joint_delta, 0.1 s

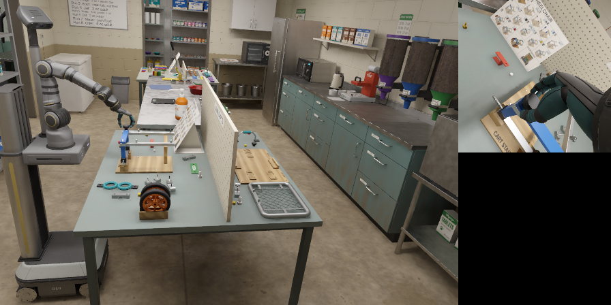R joints 25 -15 14 130 32 34 -46, 415 -6 209, -2 -1 -100, 97 24 -2, 39, tips 13 14 105, 18 65 105, 4 65 105. Torso joints 583. Base. Camera 633 -1858 831, 19 90 -38, 98 -18 8

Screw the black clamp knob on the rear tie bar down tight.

R440609375398599703076500t500500500i500499500m500500500
